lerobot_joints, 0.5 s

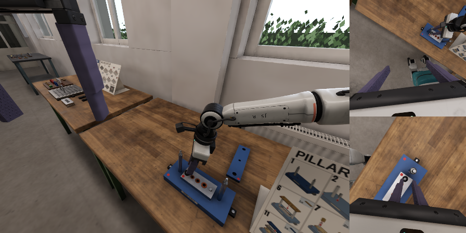R joints 106 27 -116 98 -76 60 -11, 472 -72 76, 4 17 -98, 97 -24 0, 30. L joints 157 36 -114 98 144 -104 56, 327 179 429, 0 0 -100, 0 -100 0, 128. Torso joints 399. Base. Camera 159 -1 528, 84 -2 -55, -2 -100 0
{"right_j1.pos": 105.7, "right_j2.pos": 26.9, "right_j3.pos": -116.4, "right_j4.pos": 98.1, "right_j5.pos": -76.2, "right_j6.pos": 59.6, "right_j7.pos": -11.3, "right_grip.pos": 23, "left_j1.pos": 157.4, "left_j2.pos": 36.4, "left_j3.pos": -114.4, "left_j4.pos": 97.8, "left_j5.pos": 143.7, "left_j6.pos": -103.7, "left_j7.pos": 56.2, "left_grip.pos": 100, "t1.pos": 399.1, "forward.pos": 0.0, "left.pos": 0.0, "turn_left.pos": 0.0}

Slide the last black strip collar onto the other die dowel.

{"right_j1.pos": 104.9, "right_j2.pos": 37.6, "right_j3.pos": -117.1, "right_j4.pos": 86.8, "right_j5.pos": -72.1, "right_j6.pos": 66.3, "right_j7.pos": -33.3, "right_grip.pos": 23, "left_j1.pos": 157.4, "left_j2.pos": 36.4, "left_j3.pos": -114.4, "left_j4.pos": 97.8, "left_j5.pos": 143.6, "left_j6.pos": -103.7, "left_j7.pos": 56.1, "left_grip.pos": 100, "t1.pos": 399.5, "forward.pos": 0.0, "left.pos": 0.0, "turn_left.pos": 0.0}
